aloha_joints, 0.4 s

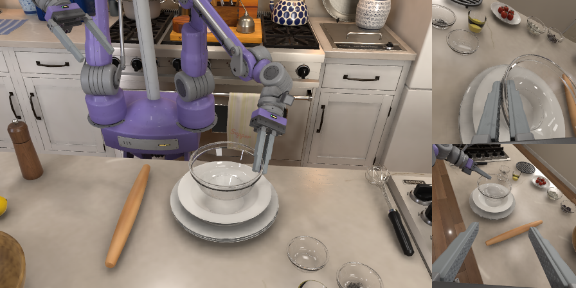R joints -2 -26 67 51 58 100, 354 -9 346, 44 67 -60, 87 -49 9, 80. L joints 38 4 111 54 54 146, 498 401 132, 79 -15 -59, 18 -87 46, 9. Torso joints 290. Camera 1188 346 661, -83 -6 -56, -8 100 1
[0.666, 0.069, 1.935, 0.937, 0.940, 2.557, 0.11, -0.032, -0.446, 1.164, 0.888, 1.004, 1.740, 1.00, 0.290]

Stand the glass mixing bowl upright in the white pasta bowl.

[0.669, 0.082, 1.965, 0.957, 0.948, 2.556, 0.00, -0.033, -0.446, 1.165, 0.888, 1.004, 1.740, 1.00, 0.290]
